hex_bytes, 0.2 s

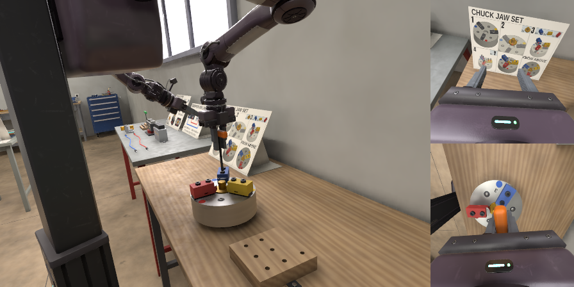R -9 231 839, 0 100 0, 86 0 51, 17. L -124 172 1238, 70 57 43, 53 0 -85, 70. Base. Camera 1232, -3 26 97, 99 10 0

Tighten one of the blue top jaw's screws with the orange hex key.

7FF800800808810D55FFC8008008008008008005D4800800800
